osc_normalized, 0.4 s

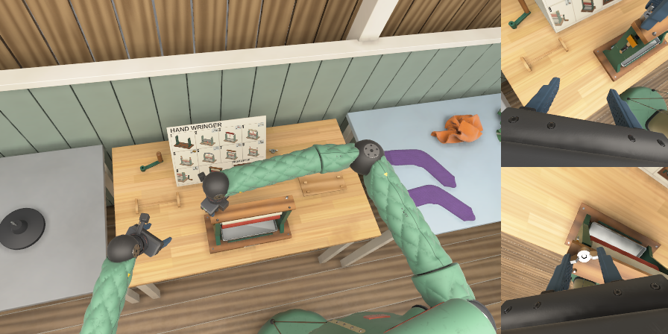R 650 324 255, -1 -1 -100, 58 -82 0, 41. L 602 542 275, 38 -42 -83, -74 -67 0, 78. Base. Camera 222 437 1462, 42 -21 -89, -27 -96 10

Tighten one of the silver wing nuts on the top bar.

[-0.002, -0.006, -0.001, 0.002, -0.002, 0.001, -0.07, 0.000, 0.000, 0.000, 0.000, 0.000, 0.000, -0.42, 0.000, 0.000, 0.000]
